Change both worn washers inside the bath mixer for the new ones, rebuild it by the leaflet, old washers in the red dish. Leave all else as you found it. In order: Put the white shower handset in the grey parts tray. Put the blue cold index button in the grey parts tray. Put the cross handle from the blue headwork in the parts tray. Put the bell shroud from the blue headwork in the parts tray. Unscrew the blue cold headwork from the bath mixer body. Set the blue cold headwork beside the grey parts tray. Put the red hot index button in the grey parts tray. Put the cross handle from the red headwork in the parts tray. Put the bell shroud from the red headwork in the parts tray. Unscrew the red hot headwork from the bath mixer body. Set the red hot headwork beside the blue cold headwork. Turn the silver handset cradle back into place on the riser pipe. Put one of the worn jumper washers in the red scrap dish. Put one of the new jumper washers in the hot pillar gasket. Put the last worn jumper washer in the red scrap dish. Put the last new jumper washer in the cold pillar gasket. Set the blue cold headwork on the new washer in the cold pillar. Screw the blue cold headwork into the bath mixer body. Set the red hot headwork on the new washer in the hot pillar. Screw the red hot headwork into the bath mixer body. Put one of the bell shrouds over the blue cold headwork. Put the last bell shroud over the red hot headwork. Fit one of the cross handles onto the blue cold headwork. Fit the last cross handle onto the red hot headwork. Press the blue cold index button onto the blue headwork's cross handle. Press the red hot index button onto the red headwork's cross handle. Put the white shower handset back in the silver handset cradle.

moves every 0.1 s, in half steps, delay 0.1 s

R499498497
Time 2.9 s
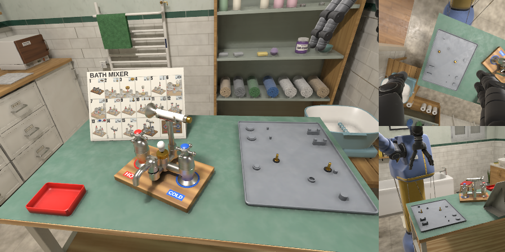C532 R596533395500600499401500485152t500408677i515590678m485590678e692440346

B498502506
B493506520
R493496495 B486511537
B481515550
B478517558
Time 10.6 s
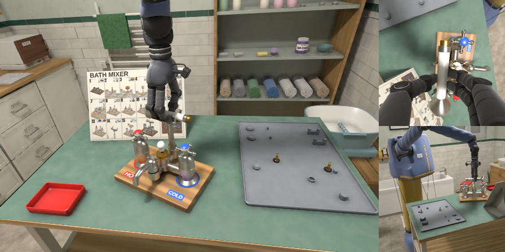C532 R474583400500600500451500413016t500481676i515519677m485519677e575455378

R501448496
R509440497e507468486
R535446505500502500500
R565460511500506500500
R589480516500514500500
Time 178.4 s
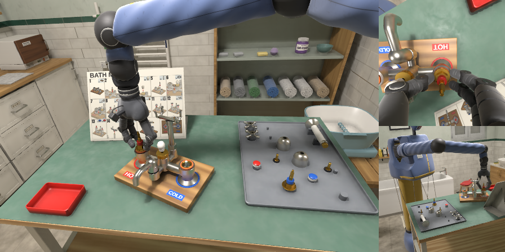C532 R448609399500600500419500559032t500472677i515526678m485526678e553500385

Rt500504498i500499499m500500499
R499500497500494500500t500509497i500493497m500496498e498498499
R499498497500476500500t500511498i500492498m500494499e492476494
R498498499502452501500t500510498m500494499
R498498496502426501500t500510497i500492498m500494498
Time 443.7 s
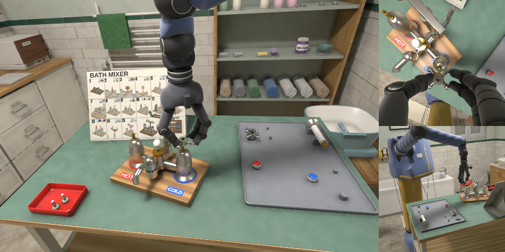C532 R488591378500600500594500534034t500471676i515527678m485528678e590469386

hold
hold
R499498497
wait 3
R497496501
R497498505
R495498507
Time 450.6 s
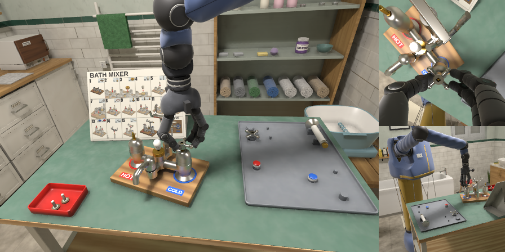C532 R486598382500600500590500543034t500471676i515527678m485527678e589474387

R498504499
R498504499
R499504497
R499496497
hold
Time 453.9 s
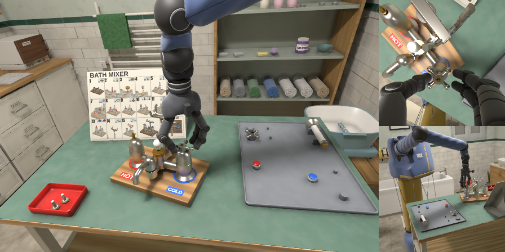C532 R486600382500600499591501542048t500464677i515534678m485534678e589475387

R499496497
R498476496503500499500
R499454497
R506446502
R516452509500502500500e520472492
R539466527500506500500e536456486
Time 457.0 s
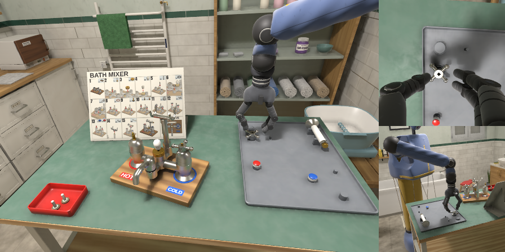C532 R554620433500600500599500485050t500463677i515535678m485535678e642489384

R499530502e491518506
R498522499e492512504
R498514496
R499508497
R499502497
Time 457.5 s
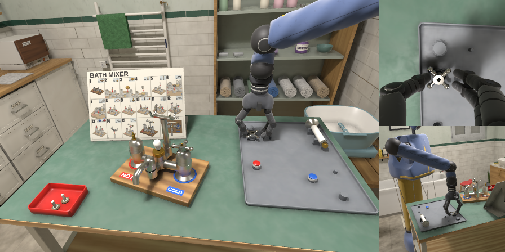C532 R554628434500600500599500485050t500463677i515535678m485535678e640492385

hold
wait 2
Rt500508500i500491500m500492500
R499496494t500512500i500487500m500488500
Rt500512500i500487500m500488500
Rt500500499i500499499m500501500
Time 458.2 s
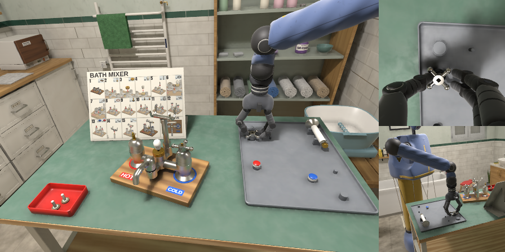C532 R554628433500600500599500485037t500469677i515529679m485529678e640493385

Rt500503498i500498498m500499499
Rt500508497i500495497m500496498
Rt500510497i500493498m500494498
hold
R499488497t500510497i500492498m500493498
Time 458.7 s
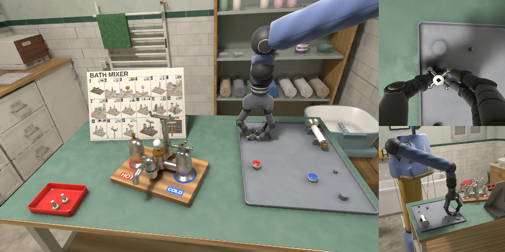C532 R554628433500600500599500485035t500471676i515528678m485528678e640493385

R498476496
R490452493
R478430490500502500500
R460416484500510500500
R439410480500520500500e467460502
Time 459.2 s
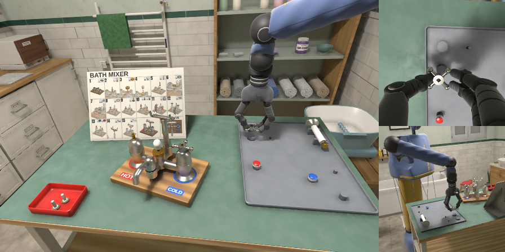C532 R551617432500600501599500483035t500471676i515528678m485528678e640489384

R428414474500526500500e452464506
R421418474500528500500e449468506
R418426470498528499500e441474508
R414428470498530499500e432458504
R410434469499532502500e423444498
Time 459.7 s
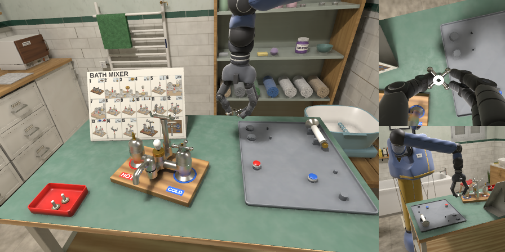C532 R531596426500600501591500459035t500471676i515528678m485528678e629478385

R410434469499534502500e426454498
R408438468500536500500e422460497
R406444467500536500500e415456493
R405448466499534502500e417468494
R402450466499534502500e416466488
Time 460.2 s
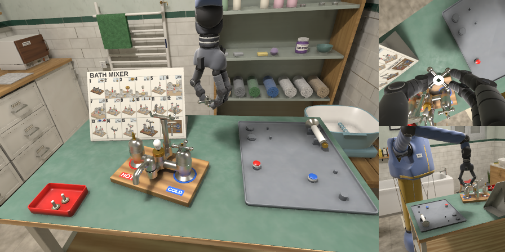C532 R506580418500600500573500431035t500471676i515528678m485528678e608464383

R402454466500536500500e409462484
R399456464500536500500e408476485
R396462464502534501500e409490488
R396472464502532501500e405480478
R396480464499532502500e402486476
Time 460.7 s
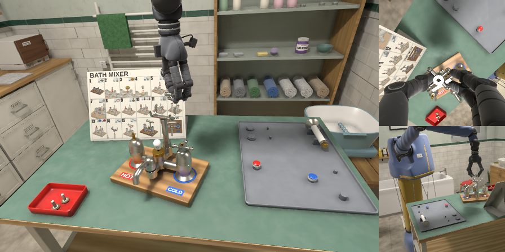C532 R478569409500600501546500411035t500471676i515528678m485528678e583455379

R396486464499530502500e403506482
R396502464502528501500e404524487
R399518464502526501500e403536489
R408544468502522501500e411550492
R422562473502516501500e423558495
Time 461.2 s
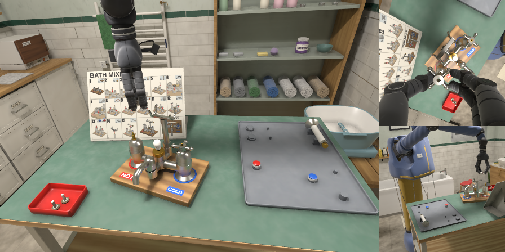C532 R450571400500600500520500402035t500471676i515528678m485528678e557456374

R448572481502508501500e446558501
R469570488e465554505
R487554494e481542506
R495534497501500503500e493528507
R498520496
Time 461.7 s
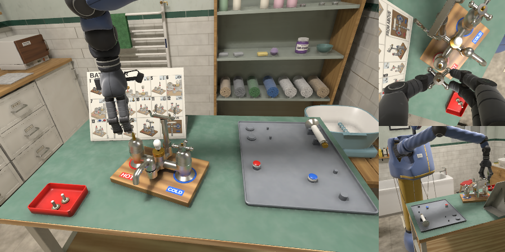C532 R439588397500600500515500401035t500471676i515528678m485528678e543469374

R499514497
R499506497
R499502497
hold
hold
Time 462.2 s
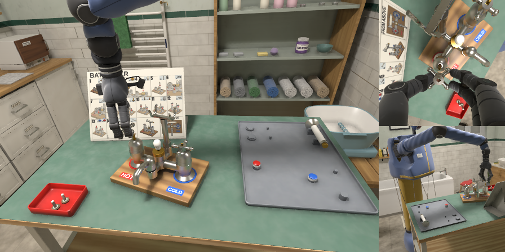C532 R439592396500600500515500401035t500471676i515528678m485528678e543472375

hold
R501496498
R506498499
R508498498
R511498498501502498500
R511498498
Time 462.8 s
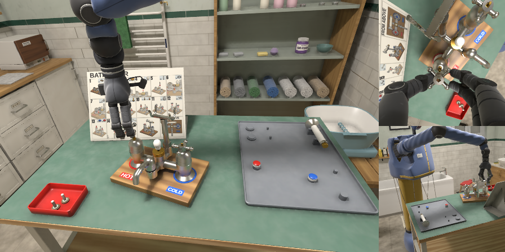C532 R441592397499600500515500401035t500471676i515528678m485528678e545472375

R509498497
R508498498
R508500498
R506502499
R501502498
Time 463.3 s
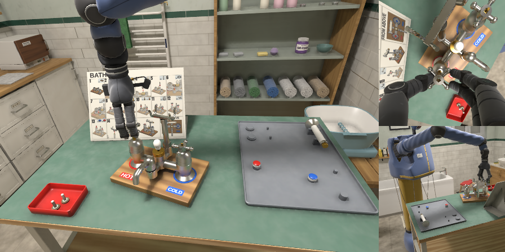C532 R444593397500600501514501401035t500471676i515528678m485528678e547471376

R499502497
R498502496
R499502497
R499502497
R499502497
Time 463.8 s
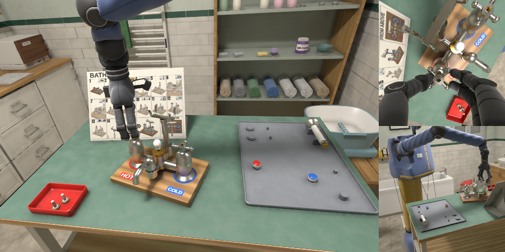C532 R444594397500600501514501401035t500471676i515528678m485528678e547472376

R499502497
R499502497
R499502497
R499502497
R498502496
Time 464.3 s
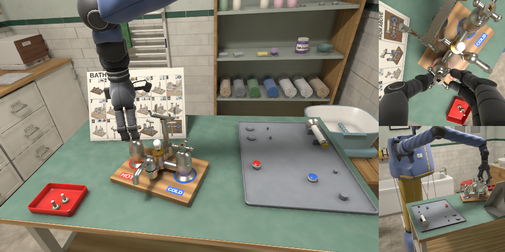C532 R444595397500600501514501401035t500471676i515528678m485528678e547473377

R498502496
R499502497
R499504497
R499506497
R499508497
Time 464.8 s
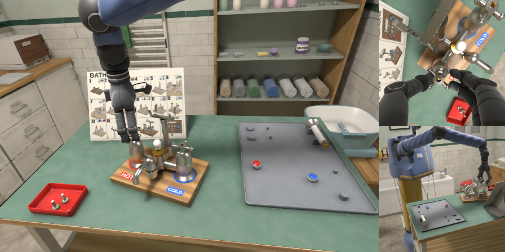C532 R444597397500600501514501401034t500471676i515528678m485528678e546474377

R499508497
R499506497
R499502497500500500500
R499500497
R499502497
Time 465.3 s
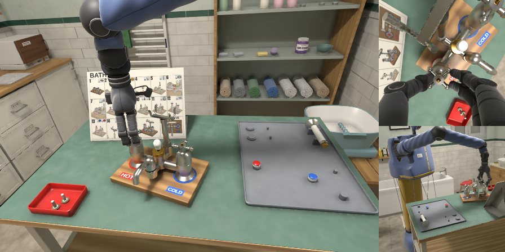C532 R444599397500600500514500401035t500471676i515528678m485528678e546476377

R499502497
R499502497
hold
R499496497t500509498m500492498
hold
hold
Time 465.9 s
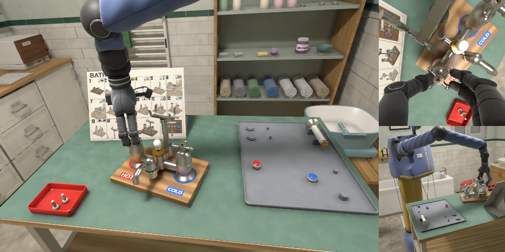C532 R444600397500600500514500401034t500471676i515528678m485528678e546476378

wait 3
R499498497t500508498i500494499m500493498
Rt500503499i500497499m500497499
Rt500499500i500501500m500501500
Rt500498500i500502500m500502500
Rt500497500i500503500m500503500
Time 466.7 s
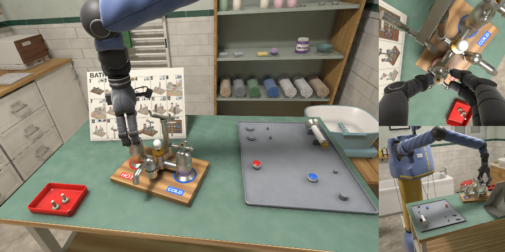C532 R444600397500600500514500401037t500469676i515529678m485529678e546476378

Rt500496500i500504500m500504500
Rt500495500i500505500m500505500
hold
hold
hold
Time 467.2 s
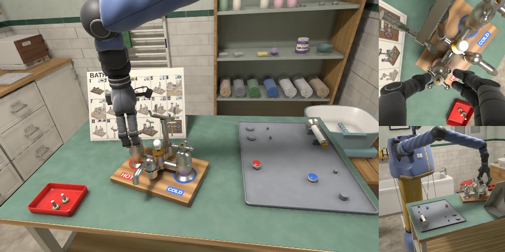C532 R444600397500600500514500401049t500464677i515535678m485535678e546476378

R499496497
R499476497
R499452497
R508436488
R517432475
R540440457498500499500
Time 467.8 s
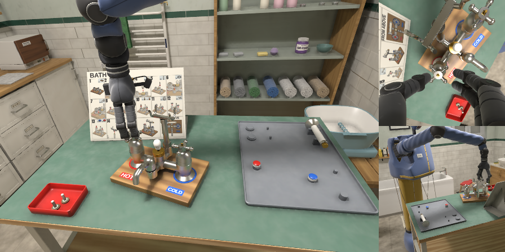C532 R444592396500600501514501401049t500463677i515535678m485535678e548471377

R560454437e564466510
R578470430e577472515
R586480428e581484517
R590490433498502499500e579492516
R592498437e582496515
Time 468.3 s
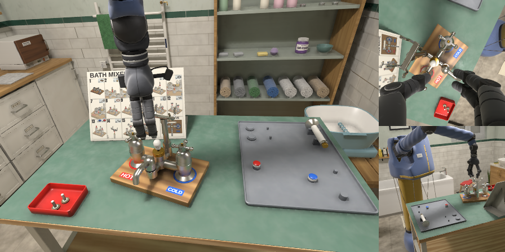C532 R464580379499600501514501401049t500463677i515535678m485535678e567462379

R596504442e585500515
R600506447e586504513
R601510453e585506510
R603512457e589510508
R605516463e590514507
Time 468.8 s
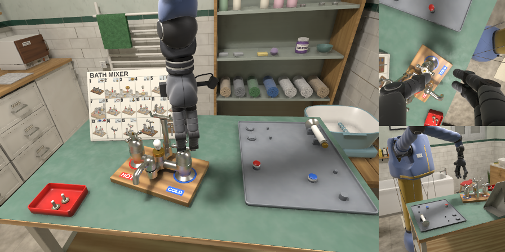C532 R491582366499600501513501401049t500463677i515535678m485535678e591461382

R606518469e594516504
R606522476497502498500e598520502
R607524482e603524498
R607526486e604526494
R606526491e609528490
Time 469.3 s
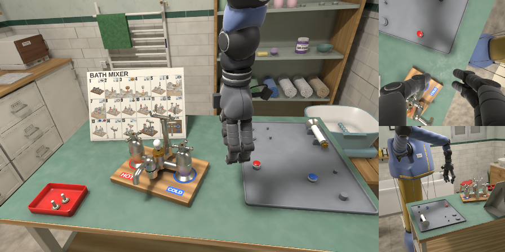C532 R521588360499600500512500401049t500463677i515535678m485535678e618464383

R606528498e610532486
R605532502e613534481
R604534508e612540475
R602536514501502498500e613546471
R601538519e609548466
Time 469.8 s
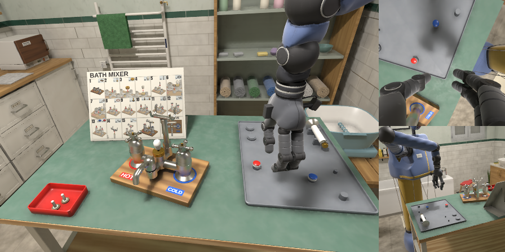C532 R550597361499600500512500401049t500463677i515535678m485535678e647473378

R599542522e608548460
R594546526e600550457
R590550531e591550456
R580554531
R569558531
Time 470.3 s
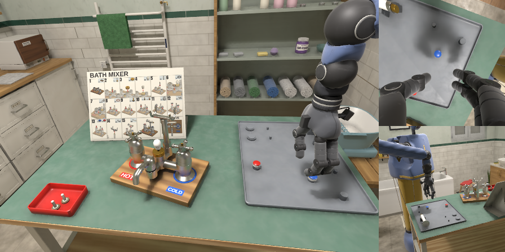C532 R576610369499600500511500401049t500463677i515535678m485535678e675486367

R548552521
R527540514
R509526504
R502516501
hold
